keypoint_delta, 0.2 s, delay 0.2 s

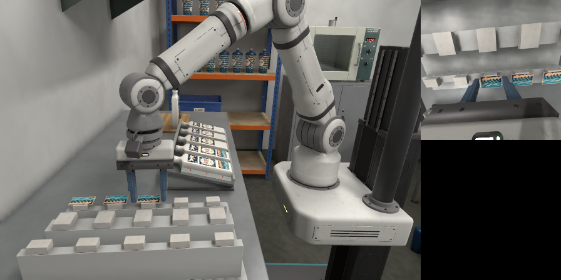R -126 328 525, 0 100 0, -100 0 -10, 52. Base. Camera 383, 1 35 94, 100 -2 0

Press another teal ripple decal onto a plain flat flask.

R500504500493501499505501500 B500500500
